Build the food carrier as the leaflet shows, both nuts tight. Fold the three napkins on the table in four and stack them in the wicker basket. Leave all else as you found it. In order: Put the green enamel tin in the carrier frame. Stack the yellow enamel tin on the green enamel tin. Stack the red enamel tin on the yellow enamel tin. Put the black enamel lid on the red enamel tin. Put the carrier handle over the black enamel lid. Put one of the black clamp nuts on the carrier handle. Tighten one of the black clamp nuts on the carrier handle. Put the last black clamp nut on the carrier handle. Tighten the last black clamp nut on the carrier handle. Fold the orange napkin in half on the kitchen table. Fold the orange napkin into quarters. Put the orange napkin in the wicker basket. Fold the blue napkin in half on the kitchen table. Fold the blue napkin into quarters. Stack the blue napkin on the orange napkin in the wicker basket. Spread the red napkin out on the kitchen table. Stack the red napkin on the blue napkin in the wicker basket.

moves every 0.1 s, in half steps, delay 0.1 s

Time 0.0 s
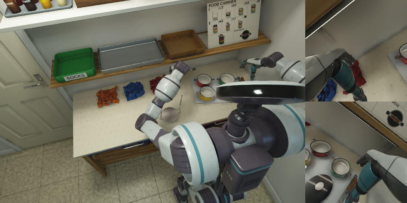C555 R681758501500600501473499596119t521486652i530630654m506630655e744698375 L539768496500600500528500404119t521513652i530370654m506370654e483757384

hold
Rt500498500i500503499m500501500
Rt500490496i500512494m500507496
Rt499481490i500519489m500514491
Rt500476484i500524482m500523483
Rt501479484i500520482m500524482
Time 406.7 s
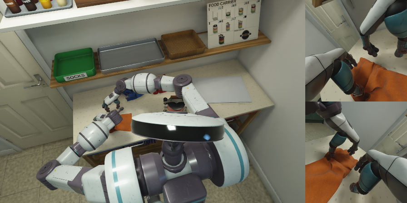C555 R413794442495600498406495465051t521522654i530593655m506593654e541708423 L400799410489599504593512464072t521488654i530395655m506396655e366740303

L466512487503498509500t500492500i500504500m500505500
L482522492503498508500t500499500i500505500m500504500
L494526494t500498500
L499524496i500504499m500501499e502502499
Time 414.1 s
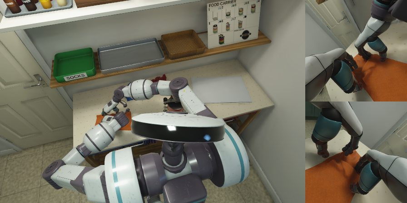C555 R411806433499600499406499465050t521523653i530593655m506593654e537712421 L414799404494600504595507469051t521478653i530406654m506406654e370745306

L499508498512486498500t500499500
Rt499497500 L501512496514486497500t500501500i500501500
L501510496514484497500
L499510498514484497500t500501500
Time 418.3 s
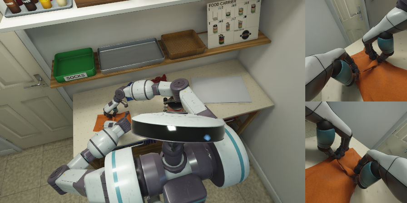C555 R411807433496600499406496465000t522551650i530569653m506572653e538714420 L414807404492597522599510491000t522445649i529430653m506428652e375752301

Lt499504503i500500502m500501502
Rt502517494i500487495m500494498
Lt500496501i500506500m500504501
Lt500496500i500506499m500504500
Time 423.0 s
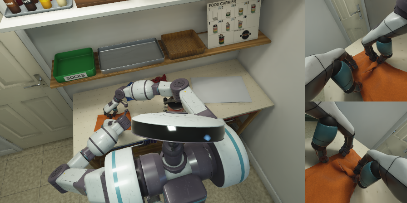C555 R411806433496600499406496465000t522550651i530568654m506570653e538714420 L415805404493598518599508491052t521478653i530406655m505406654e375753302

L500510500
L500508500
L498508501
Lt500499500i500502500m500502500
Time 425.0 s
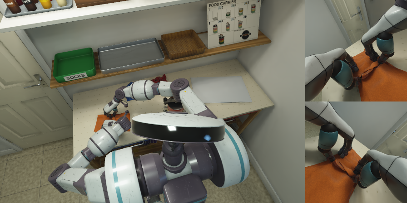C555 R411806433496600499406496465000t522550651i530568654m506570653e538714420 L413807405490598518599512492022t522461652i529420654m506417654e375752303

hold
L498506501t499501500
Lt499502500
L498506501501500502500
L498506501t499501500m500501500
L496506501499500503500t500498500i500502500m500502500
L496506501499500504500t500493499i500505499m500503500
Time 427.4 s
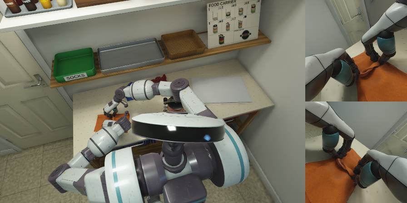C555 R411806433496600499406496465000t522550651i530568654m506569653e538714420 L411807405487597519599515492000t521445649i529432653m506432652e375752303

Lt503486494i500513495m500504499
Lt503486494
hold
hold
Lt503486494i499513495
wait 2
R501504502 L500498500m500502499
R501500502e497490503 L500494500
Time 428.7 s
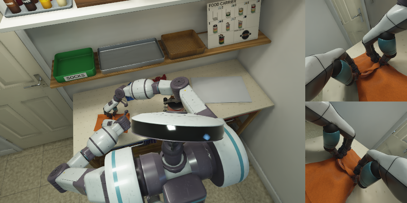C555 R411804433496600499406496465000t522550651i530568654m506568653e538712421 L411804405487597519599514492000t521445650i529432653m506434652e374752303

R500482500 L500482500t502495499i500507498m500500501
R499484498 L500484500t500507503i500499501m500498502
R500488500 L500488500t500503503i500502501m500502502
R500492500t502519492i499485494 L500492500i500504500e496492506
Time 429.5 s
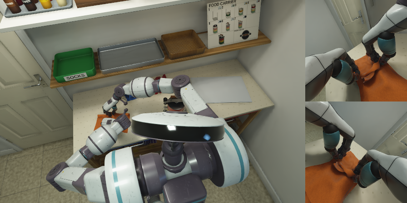C555 R411800433496600499406496465000t522551651i529569654m506568653e539709422 L411800405487597519599514492000t521447652i530435654m506437653e373750304

L500500500t502491497i499508497m500502499
Rm500494498 L499500498t501500499i500500499m500495501
L501498497500502500500t500519501i501485501m500484502
Rt502520492 L501496496500504500500t500533501i501466502m500471502
L501496496500504500500t501529502i500469501m500469501
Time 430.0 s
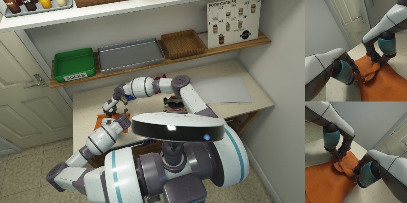C555 R411800433496600499406496465000t522551651i530568654m506567653e539709422 L411800405487597519599514491000t521448652i530434654m506435653e373750303

L502496493500504500500t500523500i500479499
Ri500484493 L502494495500506500500m500489499
L502494495499506498500t500506499
L502494495499504498500
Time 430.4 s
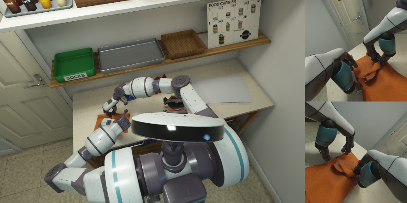C555 R411800433496600498406496465000t522551651i530568654m506567653e539709422 L411799403488597519598515488057t521480654i530401655m506403655e372749302

L502494493500504500500t501500500i500501500
L500494494500506500500
Ri498484494 L500496494
L501498496500504500500
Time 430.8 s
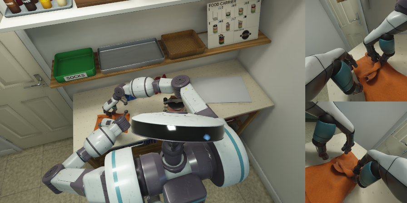C555 R411800433496600498406496465000t523551651i531568654m506567653e539709422 L412797402489597520598514485063t521484653i530400655m506401654e370747300

L501498497500502500500
Rt502521492
hold
hold
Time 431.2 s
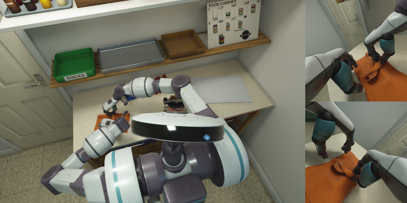C555 R411800433496600498406496465000t522551652i530568655m506566653e539709422 L412797402489598520597514482062t521483653i530401655m506401654e369746299

Ri499483493m501494497
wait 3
Rt502519492i499485494m500496498 L496498501498506501500t500497500i500503500m500503500
Rt501505497i500497497m500505500 L490494502496514501500t500495500i500505500m500505500
Rt500485501i500514500m500513501 L483488500494522502500t500495500i500505500
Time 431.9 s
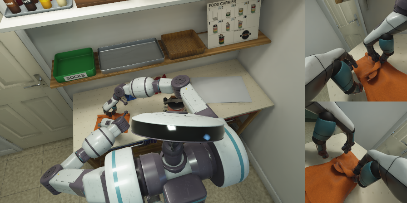C555 R411800433496600498406496465000t522551652i530568655m506566653e539709422 L412796402490598519597514481061t521483653i530401655m506401654e369746299

Rt500475502i501522501m500520501 L478486499494528500500t500496500i500505500m500505500
Rt499472502i500521501m500517501 L477486500494530500500t500496500i500504500m500505500
Rt499484501m500513501 L477488500494532500500t500496500e465444472
R500496500t500495500 L477488500494532502500t500498500i500503500m500501500
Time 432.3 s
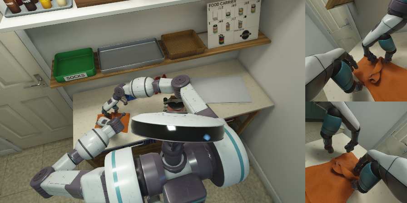C555 R411800433496600499406496465035t522530653i530587655m506584654e539709422 L408794402492598516592514463050t522478653i530408655m506408654e363738295

R500492500 L477488500492530503500t500492499i499506499m500502500
R505486496500508500500t500501500 L478488499492530501500t499500500i500501500m500499500
R509482490500516500500i500499500 L479490501494532500500t499500500i500499500m500500501
R516472486500524500500 L479492501494532500500t500503500m500499500
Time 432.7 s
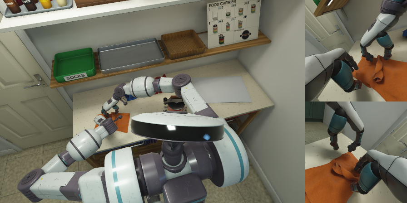C555 R412798432496600499405496469046t521525653i530591654m506591655e540708423 L403791402494599512579512440042t521473653i530412654m506410654e357728289

R520470478500530500500e527418522 L481494500494530500500t500501500
R522470479501534502500 L482494502494530500500
R522474479501532502500 L482498502494528502500
R521484482500530500500e498414505 L482500502496526501500
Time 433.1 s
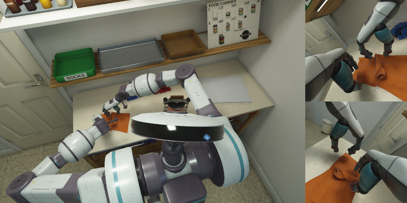C555 R416792428495600500401495490045t521525653i530590654m506591655e545692427 L399790402495600508563510423045t521475653i530410655m506409654e353719284

R519492482498528501500e505454502 L485500501497526499500
R519498481498528501500e523500505 L485500501499526498500
R519500482500532500500e540534505 L485500501499528498500
R522500484500534500500 L484500502499530498500
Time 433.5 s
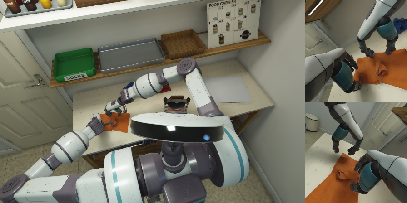C555 R420790424495600501401495511045t521525653i530590654m506591655e547681429 L396790402496600507547508412045t521475653i530410655m506409654e351712279

R520498484501536502500 L482498504502532499500
R522502484502536499500 L484502502500532500500
R521502482502536499500 L484502502499532498500
R519500482502534499500 L482502502499532498500
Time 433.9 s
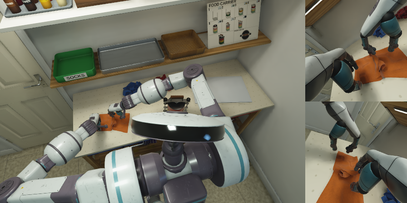C555 R425790421495600502407495537045t521525653i530590654m506591655e557693429 L392790403497600507525508404045t521475653i530410655m506409654e349706275

R522504484500534500500e515540495 L484504502499530498500
R522504484500534500500e509534495 L484504504499530498500
R522506484502536499500e504534492 L485504505499532498500
R522504484502536499500e499532492 L487506505499532498500
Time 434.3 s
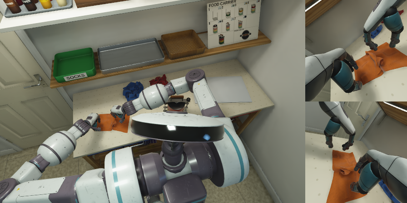C555 R429790418495600503419494559045t521525653i530590654m506591655e561702428 L389791403499600507502507400045t521475653i530410655m506409654e348701273

R522506484502534499500e497532491 L484506504499532498500
R522508484502534499500e493532492 L486508503499532498500
R522510484502534499500e488530491 L487506505499532498500
R521510486501534497500 L489508504499530498500
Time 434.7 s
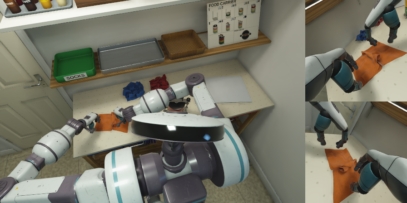C555 R434791415495600505437493578045t521525653i530590654m506591655e561709426 L386792404501600507479507403045t521475653i530410655m506409654e348699273

R517510489501526497500 L489506504500524500500
R510506492501518497500 L492506503500516500500
R505506496
hold
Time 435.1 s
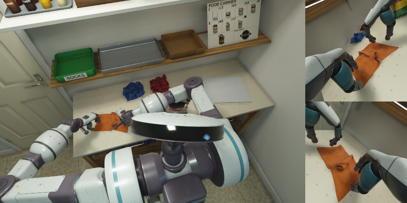C555 R437793413496600506452493587045t521525653i530590654m506591655e559715424 L384793405502600507464507407045t521475653i530410655m506409654e348699275

hold
R502500499
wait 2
R498508501 L506506504500502500500
R496516501 L513514506
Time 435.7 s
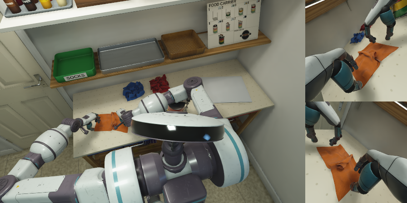C555 R437793413497600506452493587045t521525653i530590654m506591655e559715424 L384793405502600507464507407045t521475653i530410655m506409654e348699275

R494524502497500499500 L518524508498502501500
R493528505e492510496 L521530512
R492532503e492510495 L526532514
R494532502e492514495 L526532512498502501500
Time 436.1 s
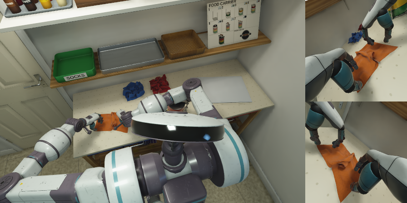C555 R436798414497600505452494587045t521525653i530590654m506591655e558717423 L389799407502600506463506407045t521475653i530410655m506409654e348703279

R494524502 L520524510e504514522
R496520501498500501500 L515520507
R497514503 L506514506
R500518500 L504518501
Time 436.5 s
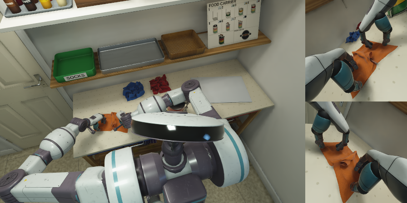C555 R435803414497600504452495587045t521525653i530590654m506591655e556719422 L392803409502600505462505408045t521475653i530410655m506409654e349706283

R502516499 L502516499
R500512500t500502500i500499500m500498500 L499512498t500498500i500502500m500501500
Rt500503500
Rt501508499i500496499m500497499 Lt501492499i500505499m500502500
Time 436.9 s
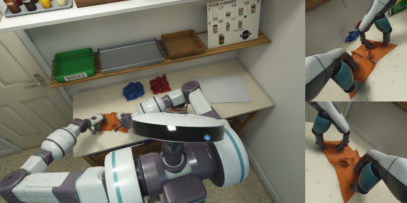C555 R435806414497600504452495587044t521526653i530590654m506590655e556721421 L393806409502600505462505408044t521474653i530411655m506409654e350708284

R501506502502500499500t501515497i500491498m500495498 L498508501t501485497i500509498m500505499
Rt502522495i500487497m500493498 L498508501502500499500t502477495i500514497m500507498
R501506502503502501500t502521494i500487497m500493498 Lt502476494i499513497m500508498
Rt502516496i500490498m500493499 Lt500508502i500495502m500499501
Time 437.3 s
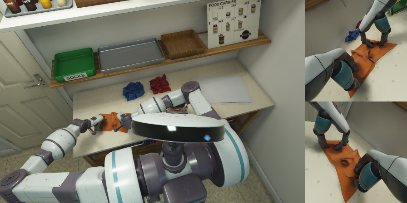C555 R435806414498600505451495587025t522538651i530581653m506585653e556721421 L393806409502600505462505408025t522462651i530420653m506414653e350708284

R500500500503500501500t501508498i500494499m500495499 L501502502502500499500t499513504i500493503m500500502
Rt500503500i500496500m500496500 L502500499t499510504i500495502m500498502
R500502500t499501501m500497500 L501504496502500499500t500494499i500507498m500503499
Rt499500501i500498500 L499506496t502483496i500515496m500507498
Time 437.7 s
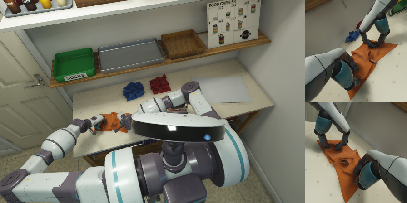C555 R435807414497600506452493587003t524552648i530572651m506578652e556722421 L393806410502600506462507408023t522460651i530418655m506415654e350708284

R500502500503500501500i500498500m500497500 L497506499501500497500t502483495i500514496m500508498
Rt499498502i500499501m500498501 Lt501488497
Rt499495502i500501501m500499501 L500502500502500499500t500496499i500504499m500504499
Rt499494502i500502501 Lt500500501i500502500m500501500
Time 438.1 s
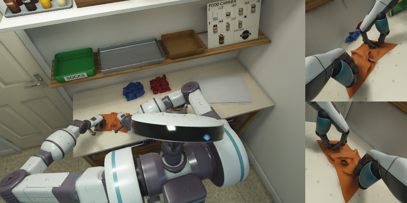C555 R435807414496600507452492587002t523551649i530572652m506575653e556723421 L393807409503600507462508408001t523448649i530429651m506423652e350708283

Rt500501500i500497500m500498500 Lt501492498i500507499m500504500
Rt501510497i500491498m500495499 Lt501489496i500509497m500505499
Rt501514495i500488496m500494498 Lt501488495i499511497m500506499
Rt501515495i500489496m500494498 Lt501487495i499512496m500505499
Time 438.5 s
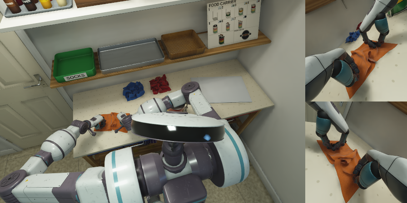C555 R435807414496600507452492587001t523551650i530570653m506573653e557722421 L393807409503600508462508408000t523447650i530430652m506426652e350708283

hold
Rm500495499 Lt502486495i500512496
Rt501515494i499488495m500494498 Lt502485495i500513496m500504499
Rt501516494i499487495
Lt502484494i499513495m500504499
Li499514495m501505499
Rm500494498 Lt502483493m501505498
hold
Ri500486495 Li499515494m500505498
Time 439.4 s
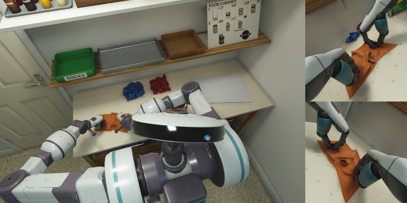C555 R435807414496600507452492587000t523552651i530571653m506570653e557722421 L393806409503600508462509408000t522447651i529431654m506430653e350708283

hold
Rt502517494
Ri499486495
R499502503t501517493 L498502501t503482493
R499498503t501518493i499485495m501493498 L498500501
R501494502i499485494m501493497 L496494501
R501488502 L496488501
R503484501t502519492i499484494m500493497e500486506 L497484499m500504498
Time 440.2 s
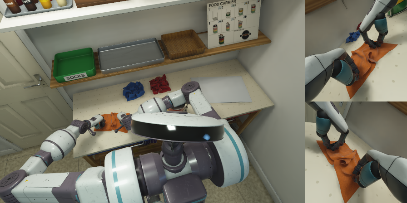C555 R435806414496600507452492587000t523552651i530570654m506569653e557722421 L392806409503600508462508408000t521447651i529431654m506432652e350708283

R502482499e500484506 L499484498
R502484499e501488504 L497484499
R502484499t502520492 L496484501
R503486501 L497486499m501503499
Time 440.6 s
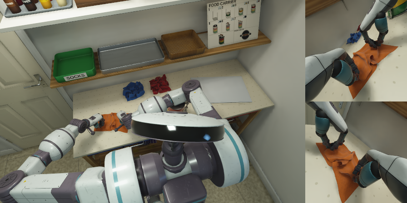C555 R436802414496600507452492587000t523551651i530570654m506568653e557720422 L392802409503600508462509408000t521447651i529432654m505432652e349706282

R500490500 L499490498
R500492500 L500492500
hold
hold
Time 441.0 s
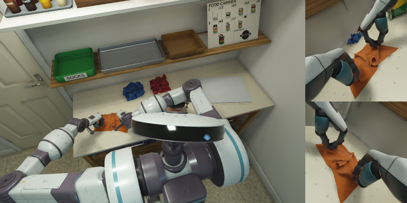C555 R436800414496600507452492587000t523551651i530570654m506568653e558718422 L392800409503600508462508408000t521447651i529432654m506432652e349705281

hold
R503488501 L494488502
R503474503499498498500 L489474504498498501500
R506456506499496498500e509466512 L485456505499494503500
R508446505497496497500e512458515 L483446506497494503500
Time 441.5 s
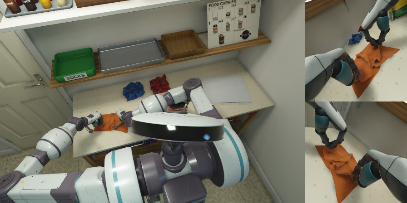C555 R437796415497600507451492587000t523551651i530570654m506568653e558717423 L390796409503600507463508407000t521447651i529432654m506432652e349704281

R508438505497496497500e512456515 L481438505497494503500
R506438506499496496500e509458512 L482436502497494503500
R504438505499496496500e507458512 L483438500499494503500
R501436502499494496500e506458511 L484438497499494503500
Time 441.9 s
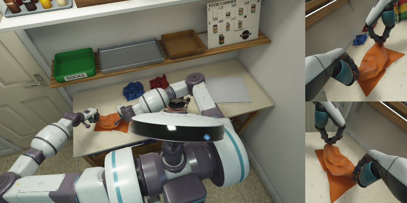C555 R438783416498600506448494585000t523551651i530570654m506568653e561708426 L386783410500600506467505406000t521447651i529432654m506432652e348699278

R500438500499494498500e506460511 L487438492498494501500
R499436503500494500500e507458508 L488434490500492500500
R501438502500494500500e509460507 L488438485500492500500
R500436500500492500500e509460507 L490436484503494501500
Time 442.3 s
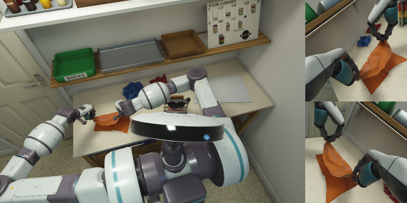C555 R438770416499600506444495583000t523551651i530570654m506568653e562699428 L383770408499600506472505404000t521447651i529432654m506432652e347693274

R499438498500492500500e506462506 L491438482502494499500
R498438501502494499500e506462504 L492438484502492499500
R500436500502494499500e506460504 L492438484500494500500
R499438498500494500500e506460504 L494438483500494500500
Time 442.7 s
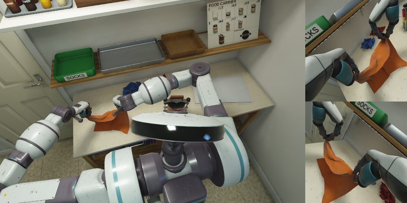C555 R438756416499600507440493580000t523551651i530570654m506568653e564691429 L382756405499600507477507403000t521447651i529432654m506432652e347686268

R501440496500494500500e506464504 L496438482500494500500
R498436494502494499500e505462502 L495436481501494502500
R499436492502494499500e503462501 L495438481501496502500
R499440492e503462501 L497440480500496500500
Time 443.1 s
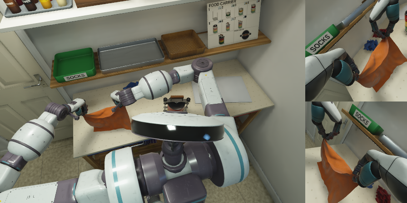C555 R438743415498600508437493577000t523551651i530570654m506568653e565683430 L381743401498600508481507402000t521447651i529432654m506432652e347681262

R500452494500496500500e503470501 L498454484499496498500
R498464494e503478501 L498464490500496500500
R499482498 L501482496
hold
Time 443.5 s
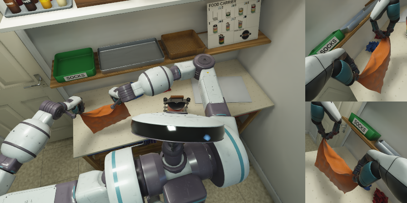C555 R438733414498600508435492575000t523551651i530570654m506568653e566677430 L380733397497600508484508402000t521447651i529432654m506432652e348677258

hold
hold
hold
hold
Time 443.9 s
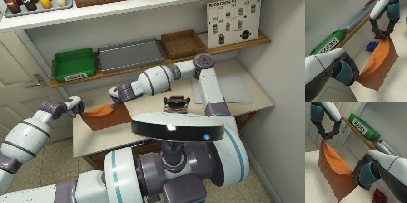C555 R438733414498600508435492576000t523551651i530570654m506568653e565676430 L380733397497600508484507402000t521447651i529432654m506432652e348677257

hold
L500500500
hold
hold
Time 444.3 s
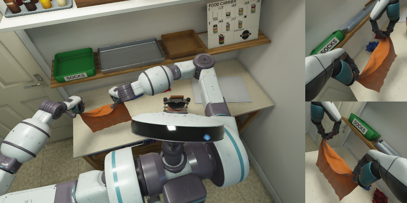C555 R438733414498600508435492576000t523551651i530570654m506568653e565676430 L381733397498600508484507402000t521447651i529432654m506432652e348677257

hold
hold
hold
hold
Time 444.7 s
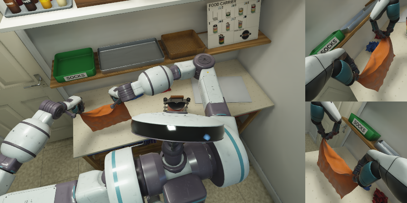C555 R438733414498600508435492576000t523551651i530570654m506568653e565676430 L381733397498600508484507402000t521447651i529432654m506432652e348677257

hold
hold
hold
hold
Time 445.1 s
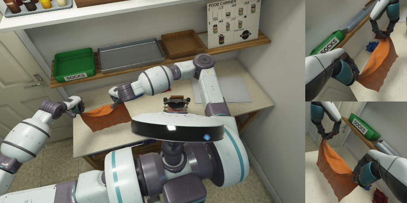C555 R438733414498600508435492576000t523551651i530570654m506568653e565676430 L380733397498600508484507402000t521447651i529432654m506432652e348677257

hold
hold
hold
hold
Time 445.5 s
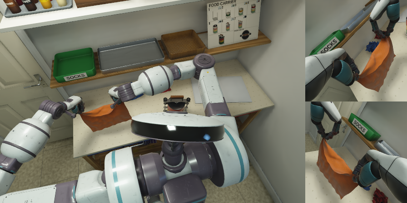C555 R438733414498600508435492576000t523551651i530570654m506568653e565676430 L380733397498600508484507402000t521447651i529432654m506432652e348677257

hold
hold
hold
hold
